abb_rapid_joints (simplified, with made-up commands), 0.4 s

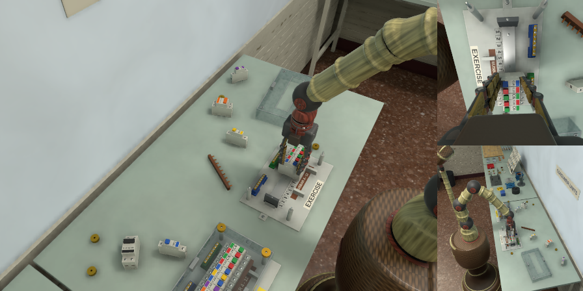R joints 21 -3 35 113 0 34 -99, 418 -145 77, 0 0 -100, 98 -20 0, 53. Torso joints 245. Base. Camera 390 632 975, 23 -63 -74, -94 -34 0
MoveAbsJ [20.9,-2.8,35.4,113.0,0.2,34.4,-99.4], v10, fine, tool0;
g_MoveTo 53.4;
Set_torso [245.0];
Set_base [0.0,0.0,0.0];

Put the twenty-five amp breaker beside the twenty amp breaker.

MoveAbsJ [20.9,-4.0,35.1,113.7,-0.1,34.5,-99.3], v20, fine, tool0;
g_MoveTo 53.8;
Set_base [-0.1,-0.1,0.0];
